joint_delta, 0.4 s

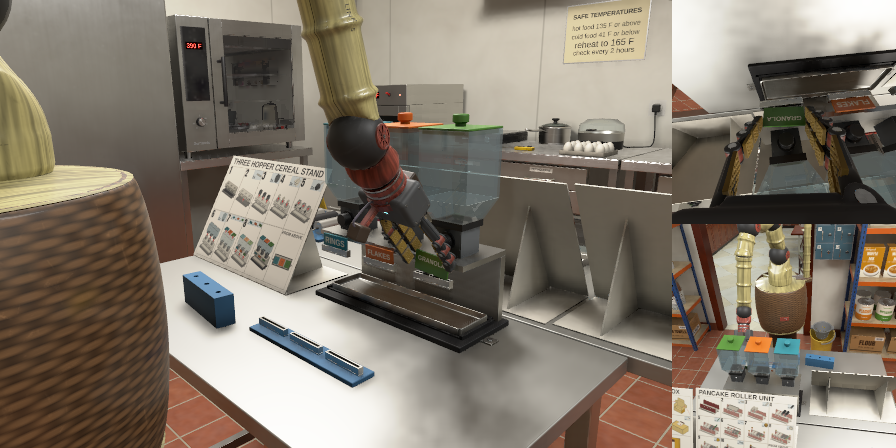R joints 32 20 57 89 -32 -29 19, 591 -264 165, 65 -11 -75, 25 96 9, 69. Torso joints 393. Base. Camera -208 -598 435, 81 53 -24, 54 -84 -2

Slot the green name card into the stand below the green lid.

R501503500498499499500491 B500500500
